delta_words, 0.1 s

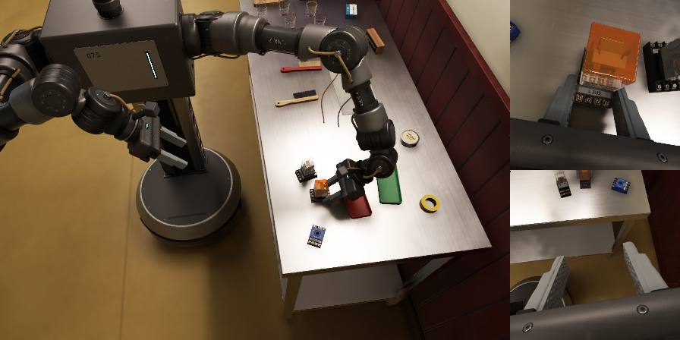R -203 711 487, 67 74 -1, 17 -17 -97, 62. L 182 997 521, -62 78 -4, -7 0 100, 39. Camera 1866, -3 85 52, 100 4 0

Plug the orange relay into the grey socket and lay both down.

R right 0 L left 1 open 21
